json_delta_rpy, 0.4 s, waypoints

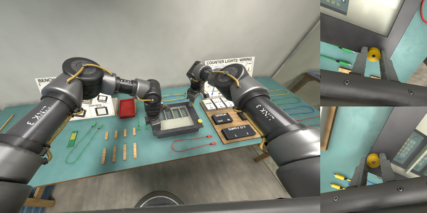R 691 -253 941, 0 0 -100, -75 66 0, 24. L 501 13 939, 0 0 -100, -97 -26 0, 25. Base. Camera 130 -4 1537, 67 -3 -74, -5 -100 0

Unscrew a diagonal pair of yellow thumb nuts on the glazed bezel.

{"right": {"position": {"x": 0.0, "y": -0.2, "z": -1.0}, "rotation": {"roll": 0.0, "pitch": 0.0, "yaw": 55.2}, "grip": 0.17}, "left": {"position": {"x": 0.4, "y": -0.6, "z": 0.0}, "rotation": {"roll": 0.1, "pitch": 0.0, "yaw": 55.4}, "grip": 0.17}, "base": {"forward": 0.1, "left": 0.0, "turn_left": 0.0}}
